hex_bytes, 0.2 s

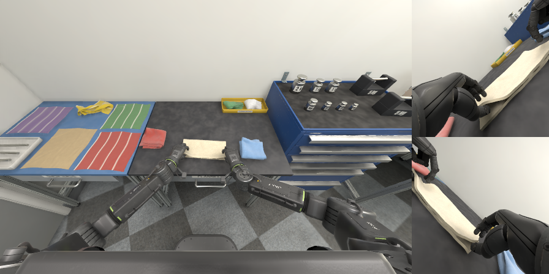R 102 617 391, -12 82 56, -17 -58 80, 17, tips 13 24 104, 20 53 106, 6 56 105, -8 34 53, -19 33 47. L -109 617 410, 17 82 55, -25 57 -78, 17, tips 13 -24 105, 21 -54 106, 4 -54 105, -8 -34 52, -18 -33 48. Base. Head 0 50. Camera 1448, 0 77 64, 100 0 0

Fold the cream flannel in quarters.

80E7E57B8800800800A188008008007FE8047FA8008008008008008008008008008128157C38008008009EE8008008007F380D7FA80380180880080180E800800800800800800800800
